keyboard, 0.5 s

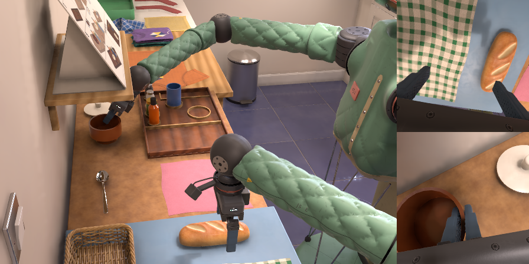R -311 861 1386, -57 82 5, 7 -1 100, 9. L 80 754 747, 0 100 0, -14 0 99, 110. Base. Camera 915, 1 55 84, 100 -2 0

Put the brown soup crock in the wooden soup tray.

R> d81 r36 s11 q2 x9
